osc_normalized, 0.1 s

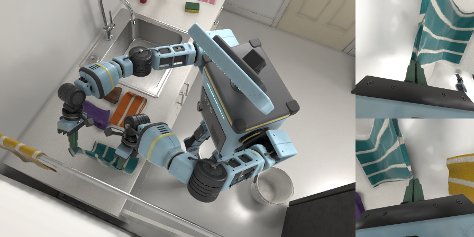R 669 -28 1205, 29 51 -81, 55 60 58, 2. L 521 101 1184, 47 33 -82, -55 -61 -56, 3. Base. Camera 469 400 2173, -21 -38 -90, -94 33 7

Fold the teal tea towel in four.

[0.000, 0.000, 0.000, 0.000, 0.000, 0.000, 0.99, 0.000, 0.000, 0.000, 0.000, 0.000, 0.000, 0.98, 0.000, 0.000, 0.000]
